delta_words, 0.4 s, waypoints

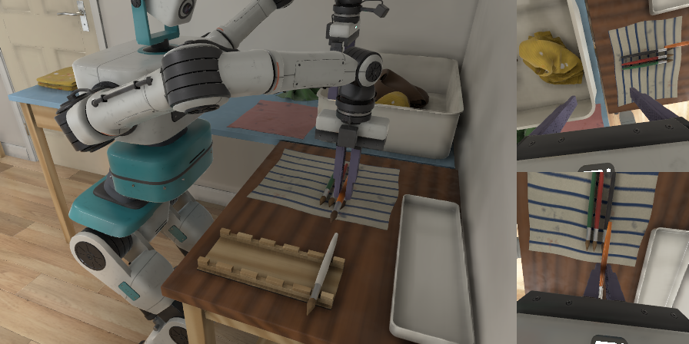R 172 444 681, -1 100 0, 92 1 -39, 12. L 214 328 1013, 0 100 0, -41 0 -91, 128. Base. Camera 516, -1 50 86, 100 1 0

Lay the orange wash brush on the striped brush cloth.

R right 59 down 5 away 87 ccw 1 tipright 1 close 12 L right 0 tipaway 0 B500500501
